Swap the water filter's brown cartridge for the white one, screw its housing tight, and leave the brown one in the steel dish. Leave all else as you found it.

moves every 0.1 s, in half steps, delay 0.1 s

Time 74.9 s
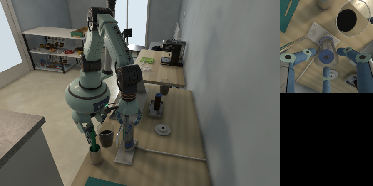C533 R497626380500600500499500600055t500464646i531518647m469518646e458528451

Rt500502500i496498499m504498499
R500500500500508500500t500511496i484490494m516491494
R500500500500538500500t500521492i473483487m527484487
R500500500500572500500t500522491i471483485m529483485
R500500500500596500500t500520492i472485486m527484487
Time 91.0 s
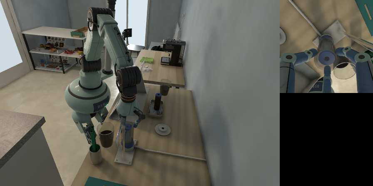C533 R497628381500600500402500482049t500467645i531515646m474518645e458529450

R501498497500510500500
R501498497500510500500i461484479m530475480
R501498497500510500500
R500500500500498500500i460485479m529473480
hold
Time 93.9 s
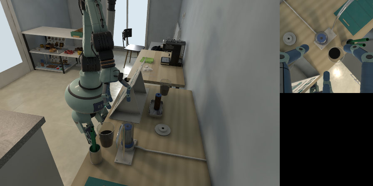C533 R481599390527589464404520478090t500446646i546527647m454527647e437510491

R477484501479490491500
R487490499489496494500
R495496498
hold
R500500500
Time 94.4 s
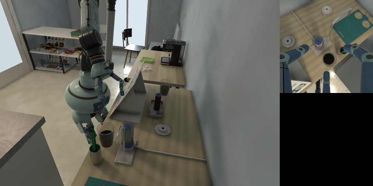C533 R476596390535582454408523469090t500446646i546527647m454527647e435509497

hold
hold
hold
hold
hold
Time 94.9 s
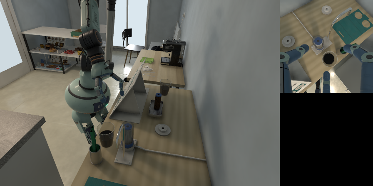C533 R476596390535582454408522469090t500446646i546527647m454527647e435509497

hold
hold
hold
hold
hold
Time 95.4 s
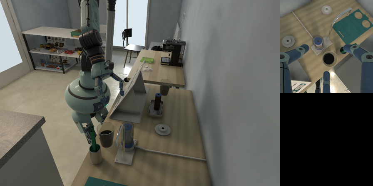C533 R476596390535582454408522469090t500446646i546527647m454527647e435509497

done
